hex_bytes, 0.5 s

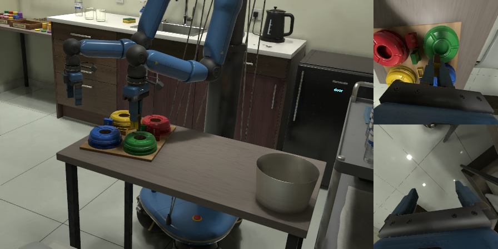R -451 586 1617, 0 100 0, 55 0 -83, 94. L -148 531 1312, 0 100 -1, -48 0 -88, 14. Base. Camera 653, 3 38 92, 100 -7 0

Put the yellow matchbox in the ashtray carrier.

8008008008008008000003A45CF96F7F480E536DE2800800800
